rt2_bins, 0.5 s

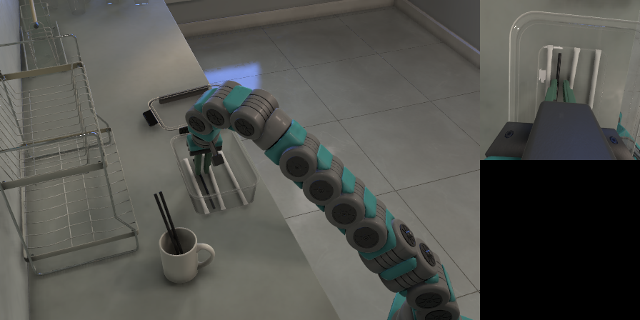R 702 6 792, 21 -18 -96, -71 -71 -2, 11. Camera 148 897 1699, 34 -69 -64, -90 -44 0

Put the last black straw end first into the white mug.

0 128 128 130 134 123 127 219
